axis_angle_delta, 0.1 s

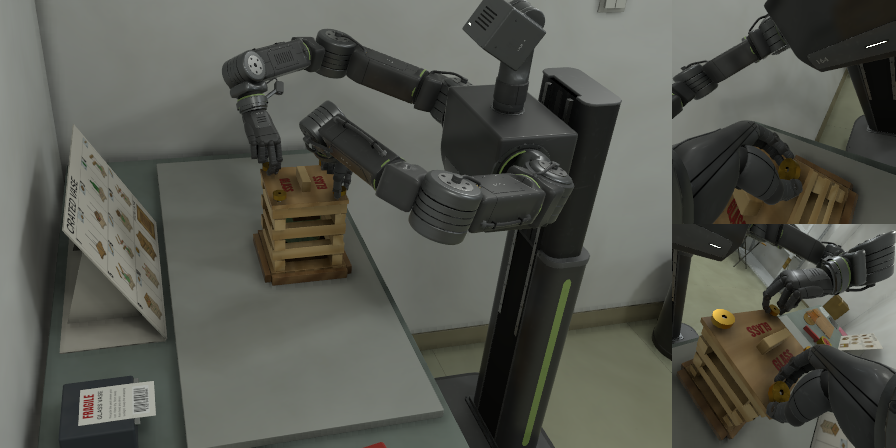R 526 -103 1056, 0 0 -100, -24 97 0, 23, tips 13 22 105, 20 57 106, 5 57 106, -8 34 55, -18 33 50. L 403 20 1058, 0 0 -100, 49 87 0, 24, tips 13 -20 105, 20 -56 106, 5 -57 106, -8 -35 47, -18 -35 43. Base. Camera 770 1274 1788, -24 -82 -53, -97 25 5

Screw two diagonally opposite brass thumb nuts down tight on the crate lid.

right position: 0.0 0.0 0.0; rotation: -0.02 -0.01 -1.00 12.1; gripper: 0.6; thumb: 0.1 1.0 -0.3; index: -0.1 -0.8 -0.3; middle: 0.0 -0.6 -0.3; ring: 0.0 0.0 -0.2; little: 0.1 0.0 -0.2
left position: 0.0 0.0 0.3; rotation: 0.01 0.00 1.00 28.2; gripper: 3.0; thumb: 0.0 0.3 0.0; index: 0.0 -0.4 0.0; middle: 0.0 -0.3 0.0; ring: 0.0 0.0 0.1; little: 0.0 0.0 0.1
base: 0.0 0.0 0.0
